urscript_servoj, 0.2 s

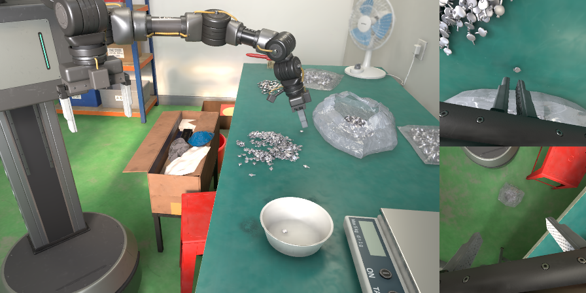R joints 132 -17 -125 75 -51 50 -172, 511 83 257, 0 0 -100, 0 100 0, 110. L joints 86 69 -101 48 -58 0 114, 509 789 38, 27 25 -93, -67 74 0, 13. Torso joints 629. Camera 1179 -122 553, -69 54 -49, 62 79 0
servoj([2.2970, -0.3053, -2.1752, 1.3084, -0.8925, 0.8702, -3.0069]) # right
rq_move(0) # right
servoj([1.4995, 1.2109, -1.7640, 0.8405, -1.0078, 0.0031, 1.9818]) # left
rq_move(226) # left
set_torso([0.629])

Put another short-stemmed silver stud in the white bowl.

servoj([2.2968, -0.3058, -2.1756, 1.3076, -0.8925, 0.8708, -3.0072]) # right
servoj([1.4606, 1.2069, -1.7591, 0.8439, -0.9756, 0.0074, 1.9960]) # left
